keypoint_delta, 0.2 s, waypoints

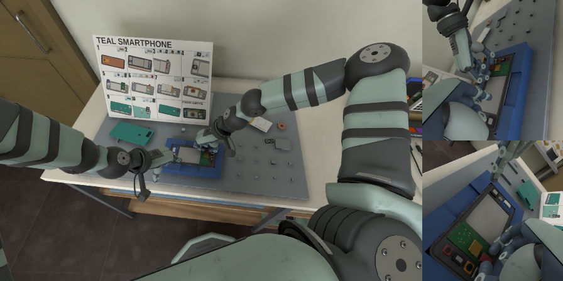R -14 584 329, 8 100 -4, -97 9 21, 5, tips 14 27 91, 15 52 92, 6 36 62, -8 33 55. L -133 541 240, 1 100 1, -70 1 -72, 59, tips 12 10 103, 13 -86 105, 5 -36 62, -8 -33 56. Base. Head -18 57. Camera 629, 0 84 54, 100 0 0

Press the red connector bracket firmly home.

R502494500501500500492499502t500500500i500500500m500500500r500500500 L486495505504499503493499498t500496501i500504500m500500500r500500500 E501500
